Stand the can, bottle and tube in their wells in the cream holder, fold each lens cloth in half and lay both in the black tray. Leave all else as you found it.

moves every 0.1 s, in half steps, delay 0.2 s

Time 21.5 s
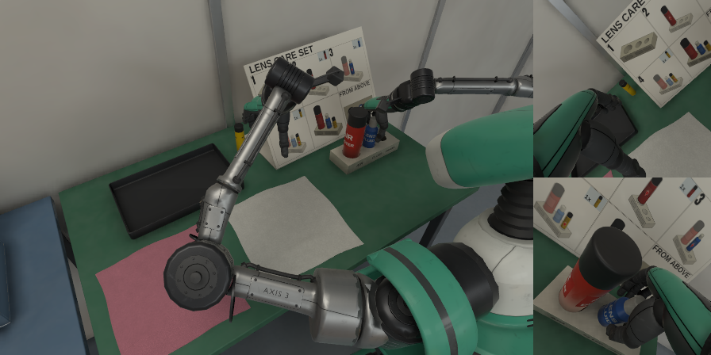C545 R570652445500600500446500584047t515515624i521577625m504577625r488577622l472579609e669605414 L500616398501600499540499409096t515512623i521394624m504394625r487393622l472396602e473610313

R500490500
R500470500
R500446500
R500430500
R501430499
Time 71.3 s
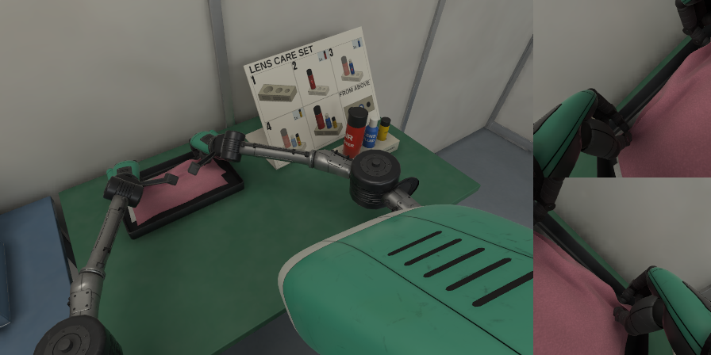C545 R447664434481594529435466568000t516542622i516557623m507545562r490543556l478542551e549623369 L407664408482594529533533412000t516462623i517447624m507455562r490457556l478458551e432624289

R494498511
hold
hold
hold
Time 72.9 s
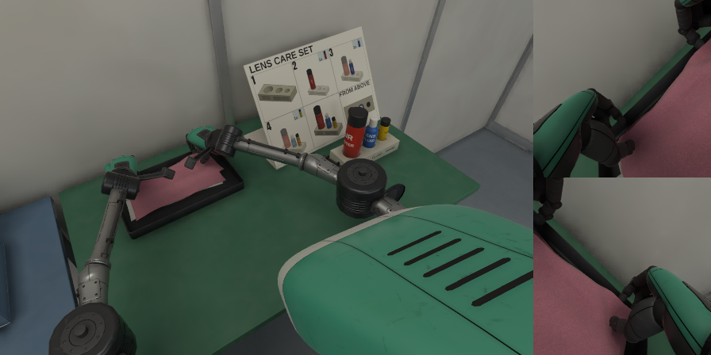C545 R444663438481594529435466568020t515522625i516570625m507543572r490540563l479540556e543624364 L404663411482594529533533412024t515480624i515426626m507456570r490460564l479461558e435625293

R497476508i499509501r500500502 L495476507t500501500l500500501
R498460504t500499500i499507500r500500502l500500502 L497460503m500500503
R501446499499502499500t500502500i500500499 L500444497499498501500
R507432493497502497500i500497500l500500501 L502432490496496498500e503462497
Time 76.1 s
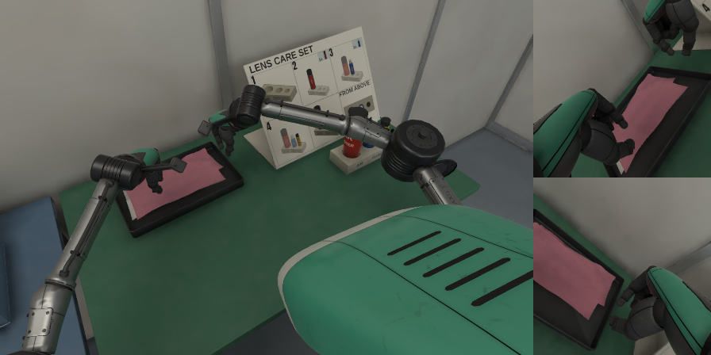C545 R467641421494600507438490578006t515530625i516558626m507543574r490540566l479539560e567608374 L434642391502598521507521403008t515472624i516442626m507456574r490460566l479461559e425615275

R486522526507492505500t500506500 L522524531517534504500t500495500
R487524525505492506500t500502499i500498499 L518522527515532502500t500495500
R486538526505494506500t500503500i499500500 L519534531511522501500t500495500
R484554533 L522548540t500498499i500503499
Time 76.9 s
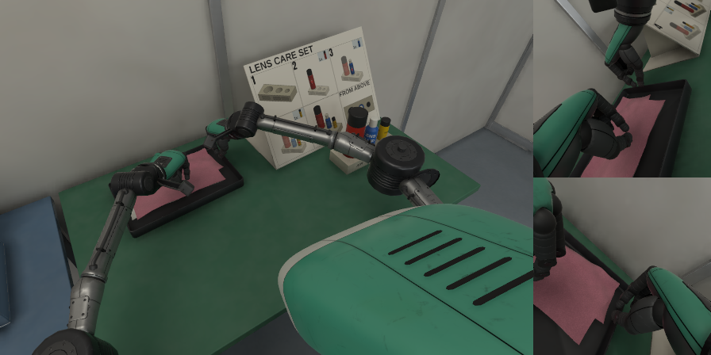C545 R461658432489599512434484573000t515537625i516555626m507543574r490540566l479539560e561617374 L443657406508594533479534408000t515462623i517448624m506456573r490460565l479461559e430628285

R498524504 L502522506
hold
hold
hold
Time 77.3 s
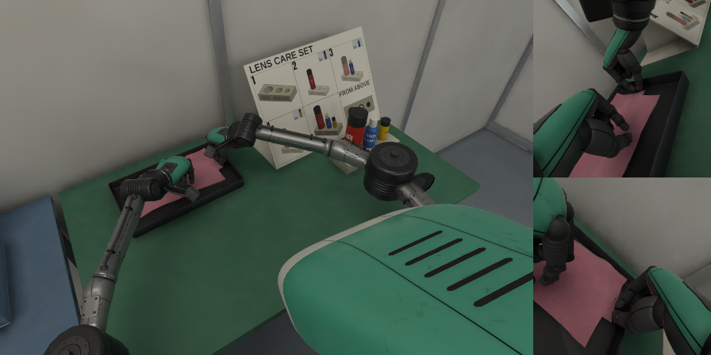C545 R460664433489599513434483573000t515537625i516556625m507543574r490540566l479539560e559620373 L443662408508594533479534408000t515463624i516444626m506456574r490460566l478461560e431630287

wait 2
R500500500 L500500500
R497506503 L500504506
R494514505 L501510510
R493516504 L501514510
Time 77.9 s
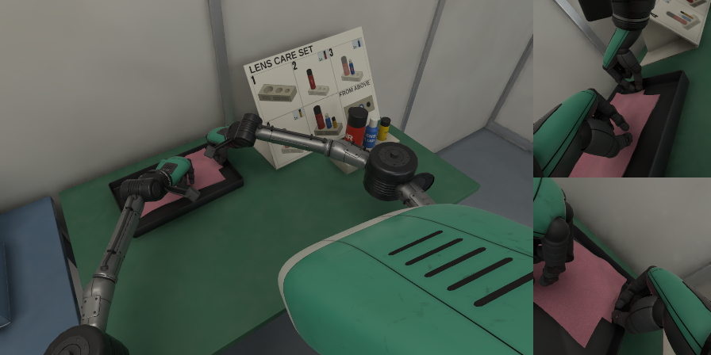C545 R460664434489599513434483573000t515537625i516556625m507543574r490540566l479539560e559621373 L443663409508594533479534408000t515463624i516444626m506456574r490460566l478461560e431630287

R496514504 L501512507
L500506506
Rt500502499 L501506504
R499508501 L500508503
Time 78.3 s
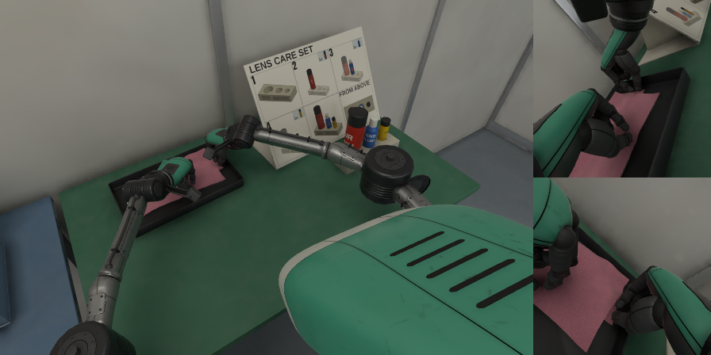C545 R459665434488599513434483573000t515537625i516556625m507543574r490540566l479539560e557622372 L444665410508594534479534408000t515463624i516444626m506456574r490460566l478461560e433631289

R499506501 L500508503
hold
Rt501502500
hold
Rt502502500
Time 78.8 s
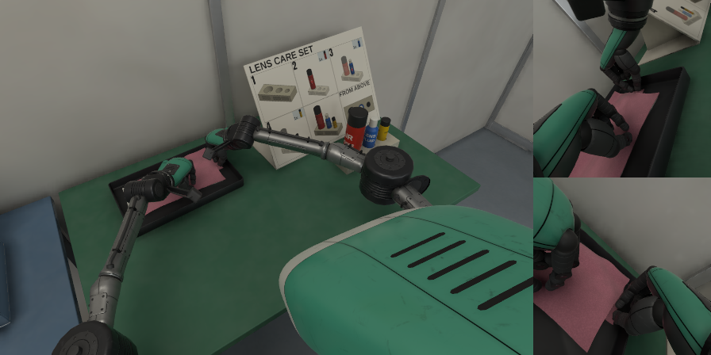C545 R459665434489599513434483573000t514538624i516556625m507543574r490540566l479539560e557622372 L444665410508594534480534408000t515462624i516444626m506456574r490460566l478461560e433632289

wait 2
R500504500 Lt500500501
R503504495
R505504490t502501500
R509504486
R509504484t502498501
R510504481t501496501 Lt499501500
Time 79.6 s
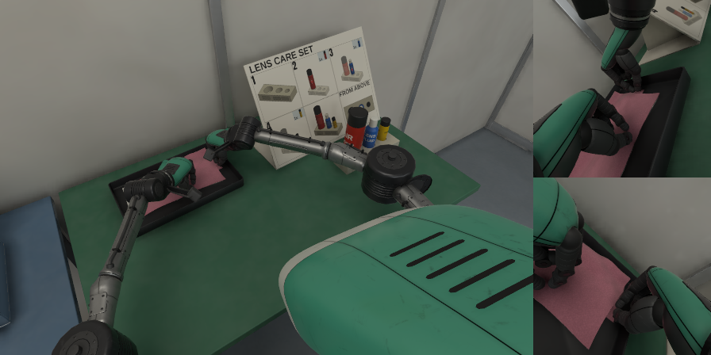C545 R460666433489598513434483573000t515541624i516556625m507543574r490540566l479539560e560621374 L444665410508594534480534408000t515461625i516444626m506456574r490460566l478461560e433632289

R510506481t501495501 Lt499502500
R511506482t501493502 L499504501
R511506485
R509506486t500491502
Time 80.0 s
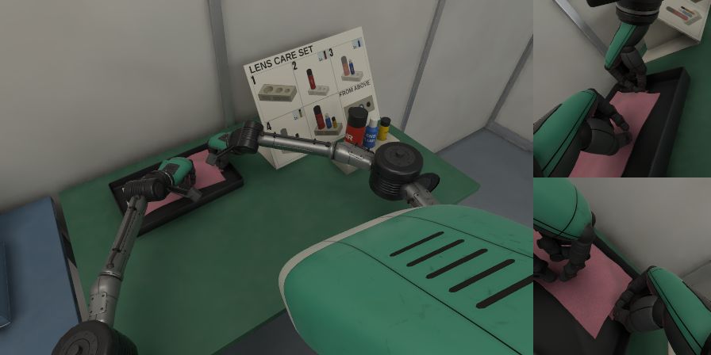C545 R462666429488598513434482573000t516543623i516556626m507543574r490540566l479539560e564621375 L444665410508594534480534408000t515461625i516444626m506456574r490460566l478461560e433632289

R506508489t500490503 L500506500t499502500
hold
Rt499489503
Rt499488503
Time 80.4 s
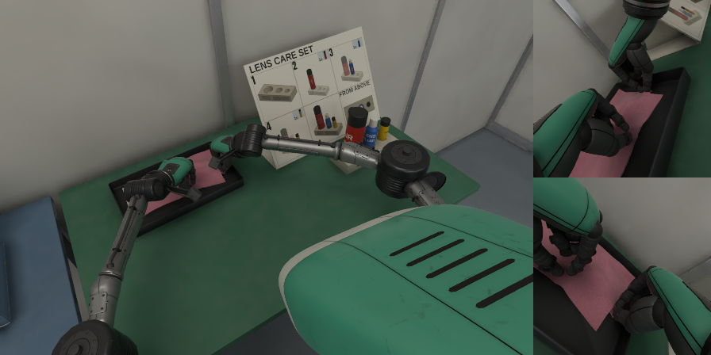C545 R463666427488598513434482573000t516542623i516556626m507543574r490540566l479539560e566621376 L444665410508594534479534408000t515462624i516444626m506456574r490460566l478461560e433632289

Rt499487503 L499504501
R501508499t499486503
R503508495t499485503 Lt500503501
R508508491t499485503 L499506501
R509508486t499485503
R511508485t500485503
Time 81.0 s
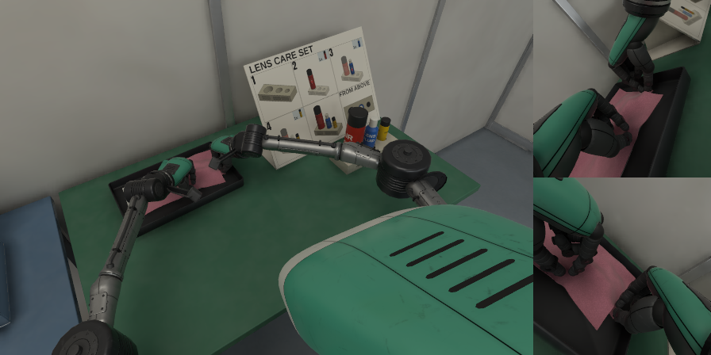C545 R464666426488598513434482573000t515540624i516556626m507543574r490540566l479539560e567621376 L444665410508594534480535408000t515462624i516444626m506456574r490460566l478461560e433632289

R509510484
R509510486t500485503 L500504500t499503501
hold
hold
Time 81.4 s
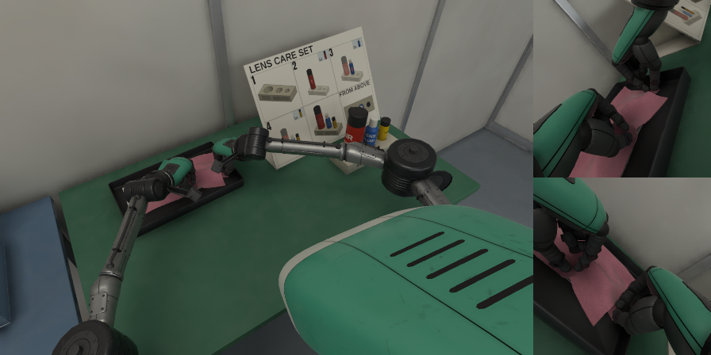C545 R465666423488598513434482573000t515538624i516556626m507543574r490540566l479539560e570621377 L444665410508594534479535408000t515462624i516444626m506456574r490460566l478461560e433632289

R503510497 L499506501
hold
hold
hold
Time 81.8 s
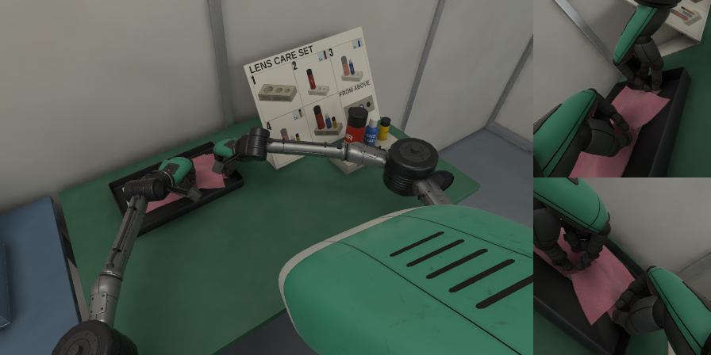C545 R466665423488598513434482573000t515538624i516556626m507543574r490540566l479539560e570621377 L444665410508594534480535408000t515462625i516444626m506456574r490460566l478461560e433632289

hold
Lt498502500
hold
L499502501
L499496501500502500500
L499492501501504499500
Rt500488502 L504486502507510496500t499501500
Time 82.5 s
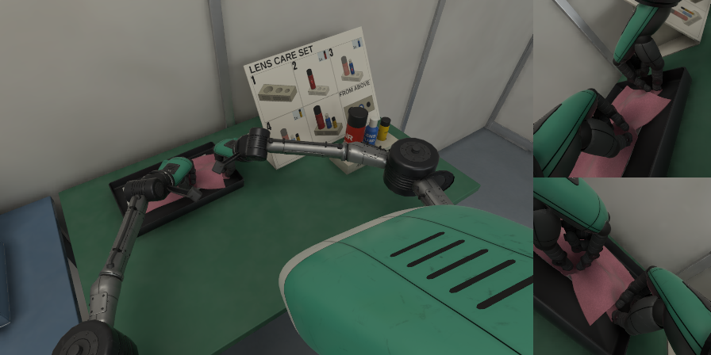C545 R466665423488598513434482573000t515537625i516556626m507543574r490540566l479539560e570620377 L444665410508594534479534408000t515463624i516444626m506456574r490460566l478461560e433632289

L514482501514516495500t500499500
Rt500489502 L524486503519522494500t501498500
Rt500490502 L528494504520524493500
L527506506517520493500
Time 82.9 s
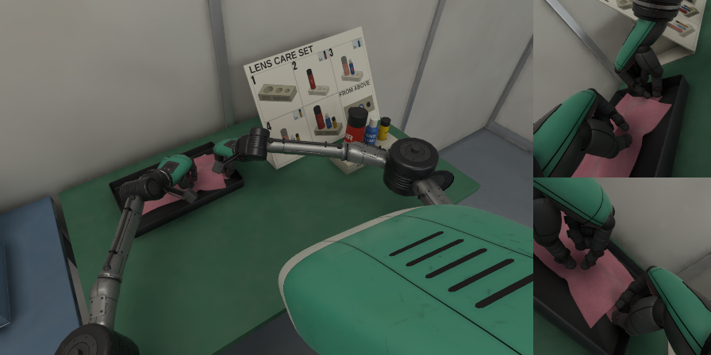C545 R466665423488598513434482573000t515536624i516556626m507543574r490540566l479539560e570620377 L446661411514590540471543414000t514463624i516444626m506456574r490460566l478461560e433635289

Rt500491502 L521512505514516495500
L514512504509510498500
Rt500492502
hold
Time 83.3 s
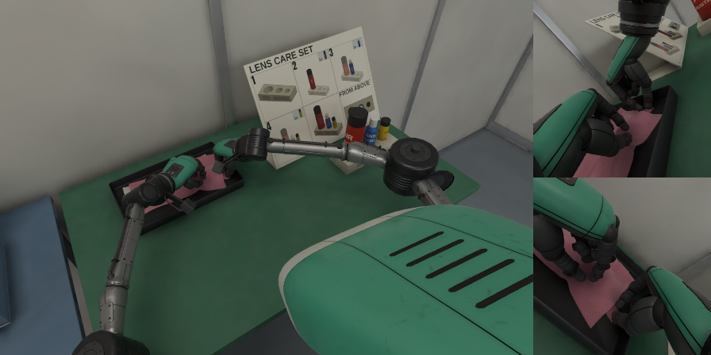C545 R466665423488598513434482573000t515536625i516556626m507543574r490540566l479539560e570620377 L451663412522585547463552423000t515462625i516444626m506456574r490460566l478461560e435641289

Rt500493502
R500512500 L500502500
hold
Rt500493501 L503504500
Rt500494501 L506504500
L506504500
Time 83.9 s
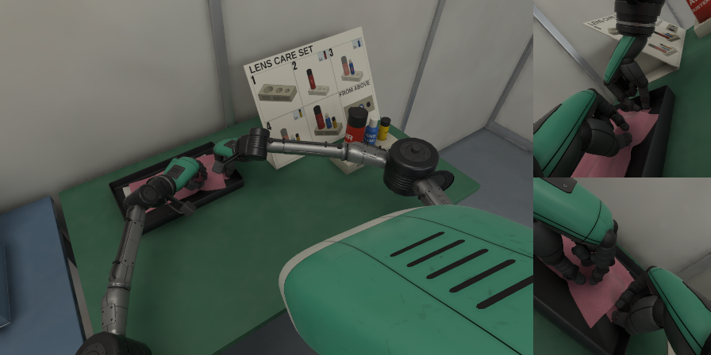C545 R466665422488598513434483573000t515536625i516556626m507543574r490540566l479539560e570620377 L451663412522585547463552423000t515462625i516444626m506456574r490460566l478461560e435642289

Rt500495501 L501504501
L500506503
hold
Rt500496501 L501504501
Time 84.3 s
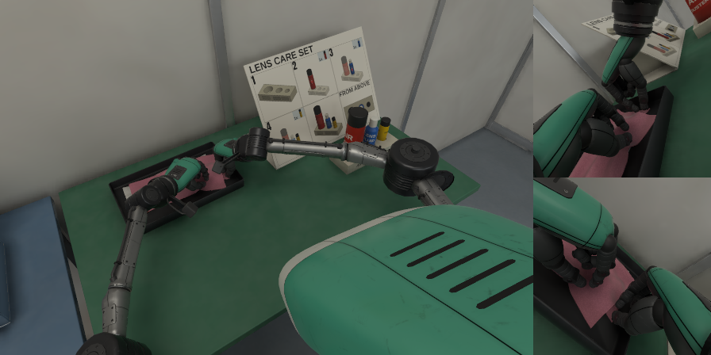C545 R466665422488598513434483573000t515537624i516556626m507543574r490540566l479539560e570620377 L452664412522585547463552423000t515462625i516444626m506456574r490460566l478461560e435642289

L501504504
L500506508
Rt501496501 L499506511
Rt501497501 L498506515
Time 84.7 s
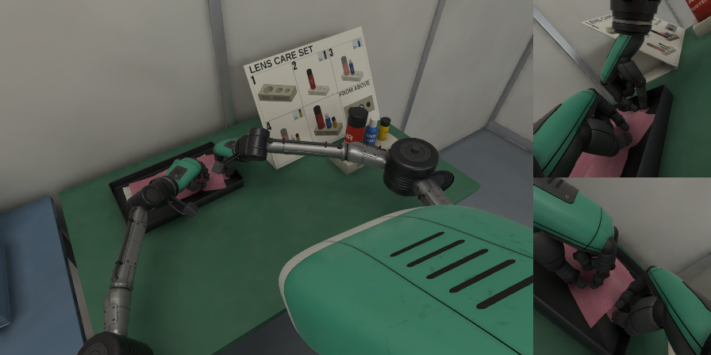C545 R466665422488598513434483573000t515537624i516556626m507543574r490540566l479539560e570620377 L452664412522585547463552423000t515462624i516444626m506456574r490460566l478461560e436643290

L498506518
L497504521
L495502518
Rt501497501 L495500515t499502500
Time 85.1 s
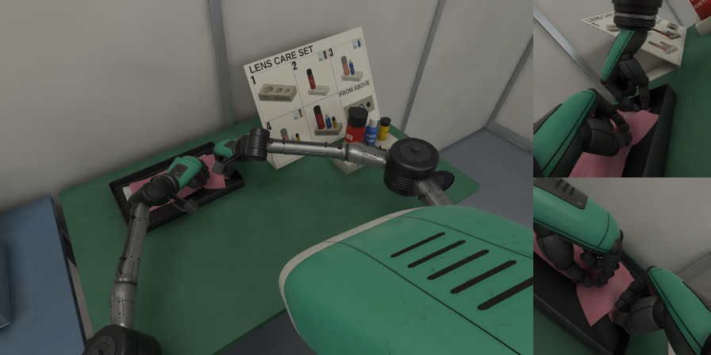C545 R466665422489598513434483573000t515538624i516556626m507543574r490540566l479539560e570621377 L452665415523585547463552423000t516461624i516444626m506456574r490460566l478461560e439642293

L497500511t499503500
hold
L498502504
hold
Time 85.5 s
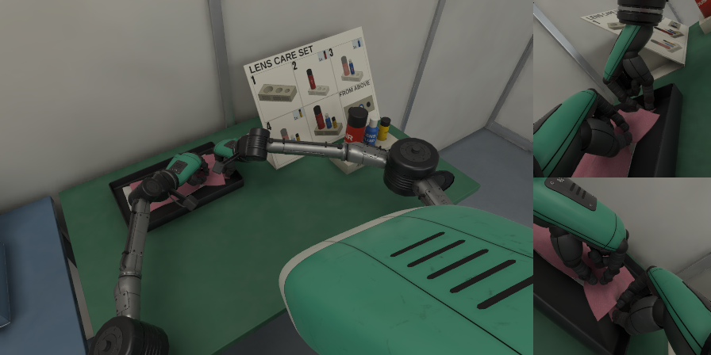C545 R466665422489598513434483573000t515538624i516556626m507543574r490540566l479539560e570621377 L452664418523585547463552423000t515462624i516444626m506456574r490460566l478461560e441642296

Lt499501501
hold
R500508503
R499502501
R500492500
R500482500t501497501
R501472501t501499501 L500500500
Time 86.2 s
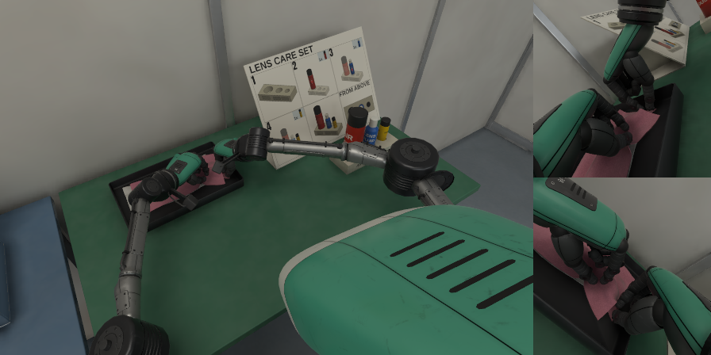C545 R466665422489599513434483573000t515537625i516556626m507543574r490540566l479539560e570620377 L451664418523585547463552423000t516462624i516444626m506456574r490460566l478461560e441641296

R504464504t500502500
R507460505t499502499 L500492500t498502500
R511458503t499502499 L499484499
R514458498 L496468496
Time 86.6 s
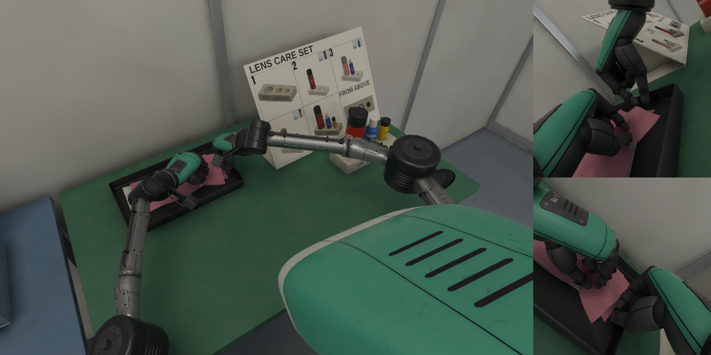C545 R466659423489599513434483573000t516537625i516556626m507543574r490540566l479539560e571618377 L451664418523585547463552423000t515462625i516444626m506456574r490460566l478461560e441641296

R516456497 L492456491t501500500
R513464494 L487446485t501499500
R512470495e513484499 L483448481
R507480496e510488499 L485462484
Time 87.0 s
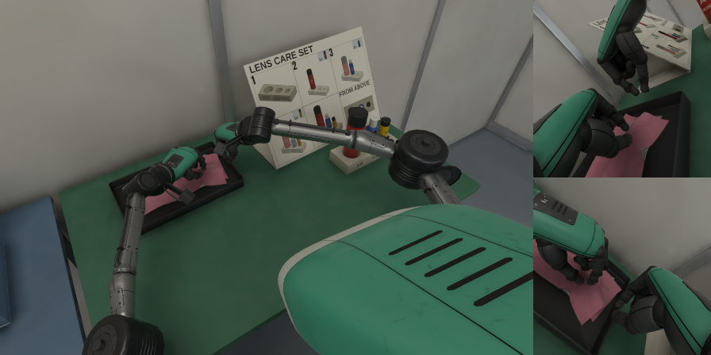C545 R469650422489599513434483573000t515537624i516556626m507543574r490540566l479539560e574615377 L450656416522585547463552423000t514463625i516444626m506456574r490460566l478461560e438638294

Re504492499 L492480491
R500500497
hold
hold
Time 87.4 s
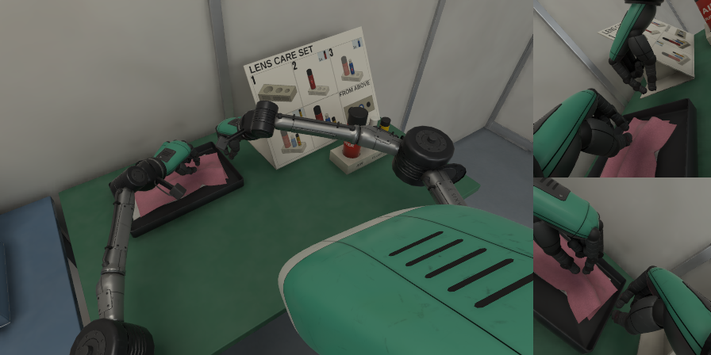C545 R470648422489599513434483573000t515537624i516556626m507543574r490540566l479539560e575613377 L447651414522585547463552423000t515463624i516444626m506456574r490460566l478461560e436636293

R501496499t500497500i499503500 L496492490496494498500t500502500i499497500
R502492496t500491500i499509500 L493482480493488498500t500508500i498492500
R505486490497500500500t500486500i499514500 L486468467489482499500t501513500i499486500
R507478483496500498500t500483500i499518500 L484462458487480501500t500517500i499483500
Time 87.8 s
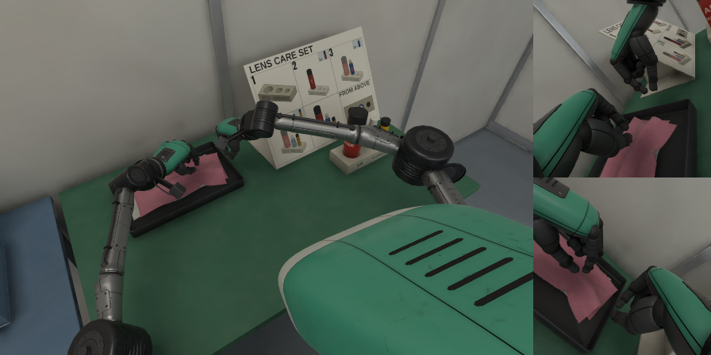C545 R470647422489599513434483573001t515535624i516559625m507543574r490540566l479539560e575613377 L447650412521586546466551421000t515465625i516442626m506456574r490460566l478461560e434635291

R514460471493502495500t500486500 L476456446484476501500t500514500i500485500e460448450
R521446457492502494500t500492500 L472456439482472500500t500509500
R527444449493502493500 L470458436479470500500
R526454448492502491500 L475466439477470499500
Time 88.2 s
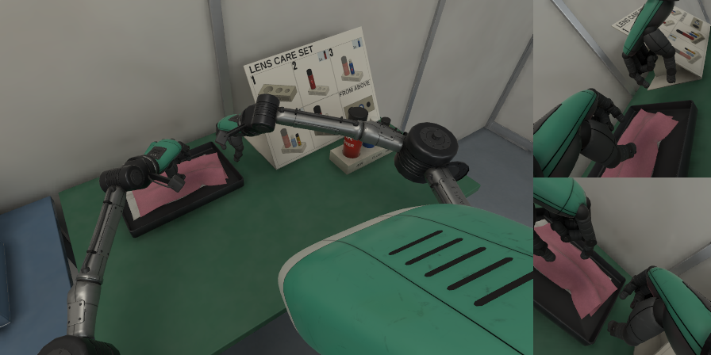C545 R473640416491599509434488574027t515518625i515576625m507543574r490540566l479539560e576610376 L442642402514591539480541411026t515481625i515424626m506456574r490460566l478461560e427626280

R524466452491502492500 L479476446477470499500
R519476459492502494500e510480496 L480482454479470500500
R516484467493502495500e510482496 L477484451479470500500
R514488474496500496500 L475482445479470500500
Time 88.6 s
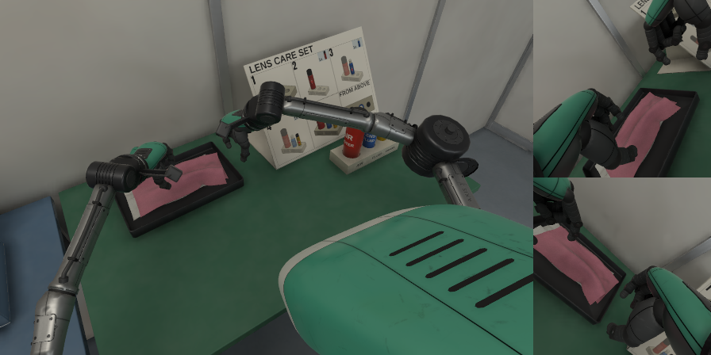C545 R478633406496600504435494576028t515517625i515576625m507543574r490540566l479539560e579605376 L437637390507596528500528404028t515483625i515423626m506456574r490460566l478461560e424618273

R511490479496500496500 L474482440479470500500
R510490481497500497500 L472484439479470500500
R508492482496500498500 L472484439479470500500
R509494484 L472484442479472500500e498474480
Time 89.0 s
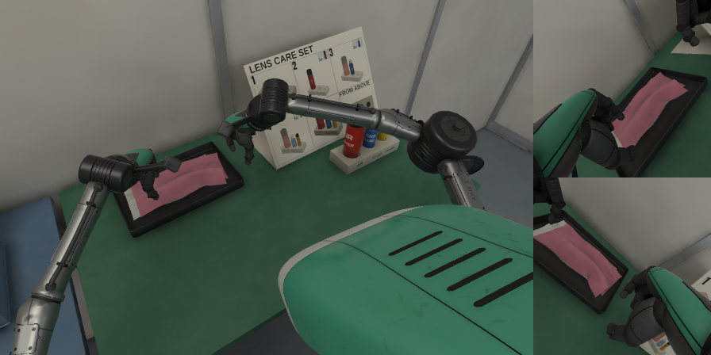C545 R481631402498600502435498576028t515517625i515576625m507543574r490540566l479539560e581603375 L432634378502599515521514403028t515483625i515423626m506456574r490460566l478461560e422613267

R506494486499500499500 L479486452482476500500e501474486
R505494488499502499500 L484490461486482499500
L489492472490488501500
R502498496499500499500 L493496483493492501500
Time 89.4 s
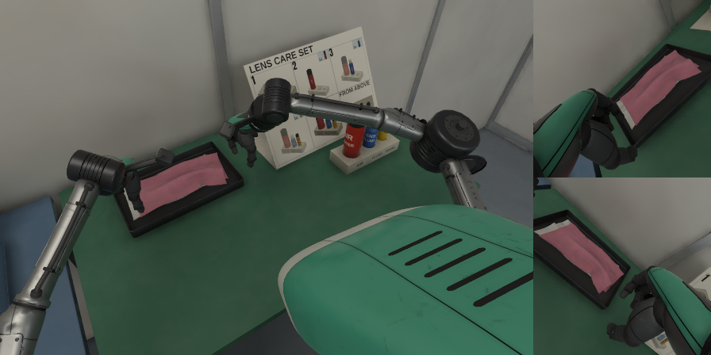C545 R482630399499600500435499576028t515517625i515576625m507543574r490540566l479539560e582603375 L427631368501600503538503407028t515483625i515423626m506456574r490460566l478461560e422609264

R501500499
L499500499
hold
hold
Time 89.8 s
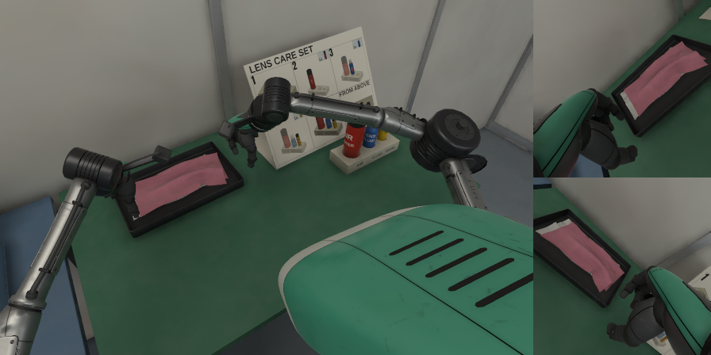C545 R482630398500600500435500576028t515517625i515576625m507543574r490540566l479539560e582602375 L426631365501600500541500409028t515483625i515423626m506456574r490460566l478461560e422609263

hold
hold
hold
hold
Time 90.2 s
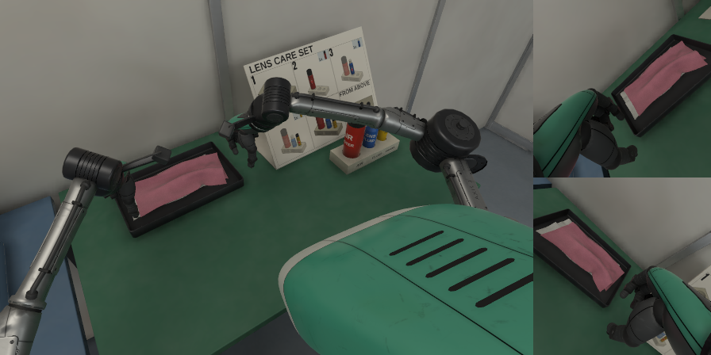C545 R482630398500600500435500576028t515517625i515576625m507543574r490540566l479539560e582603375 L426631365501600500541500409028t515483625i515423626m506456574r490460566l478461560e422609263

hold
hold
hold
hold
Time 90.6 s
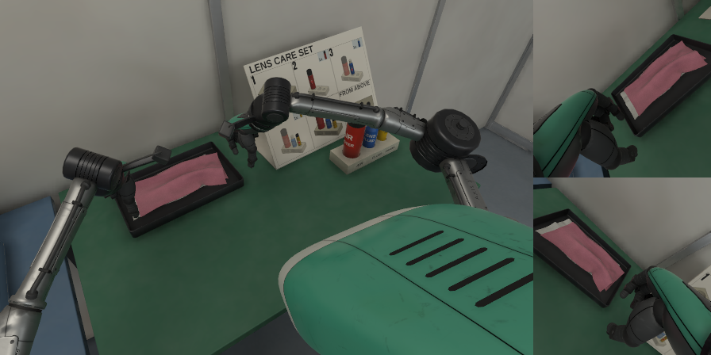C545 R482630398500600500435500576028t515517625i515576625m507543574r490540566l479539560e582603375 L426631365501600500541500409028t515483625i515423626m506456574r490460566l478461560e422609263

done
